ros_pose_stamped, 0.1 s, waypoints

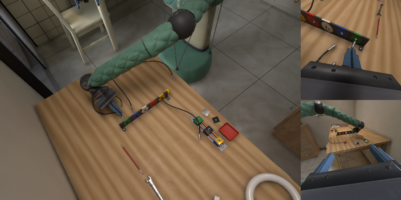R 680 -248 947, 35 93 -15, 93 -32 18, 110. L 973 405 786, -12 79 -60, 99 14 -1, 4. Camera 1080 892 1642, -27 -43 -86, -74 66 -10
right_pose: {position: {x: 0.6805, y: -0.2481, z: 0.9475}, orientation: {x: -0.582, y: -0.488, z: -0.566, w: 0.319}}
right_gripper: {position: 0.1100}
left_pose: {position: {x: 0.9726, y: 0.4048, z: 0.7856}, orientation: {x: -0.588, y: -0.675, z: -0.290, w: 0.339}}
left_gripper: {position: 0.0038}

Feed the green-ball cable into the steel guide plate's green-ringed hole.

right_pose: {position: {x: 0.6799, y: -0.2485, z: 0.9479}, orientation: {x: -0.582, y: -0.489, z: -0.567, w: 0.319}}
left_pose: {position: {x: 0.9739, y: 0.4223, z: 0.7869}, orientation: {x: -0.587, y: -0.674, z: -0.296, w: 0.337}}
left_gripper: {position: 0.0000}
